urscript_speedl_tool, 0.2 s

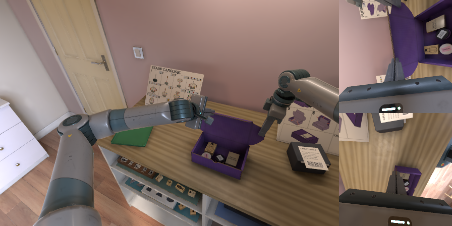R 339 585 554, -16 99 6, -49 -2 -87, 2. L 135 521 638, 54 57 62, -28 82 -51, 2. Base. Camera 755, -6 62 78, 99 10 0

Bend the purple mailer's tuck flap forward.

speedl(in_tool([0.000, 0.000, 0.000, 0.00, 0.00, 0.00]), a=5) # right
rq_move(255) # right
speedl(in_tool([-0.004, -0.020, 0.001, -0.57, 0.01, -0.09]), a=5) # left
rq_move(221) # left
set_base([0.000, 0.000, 0.00])
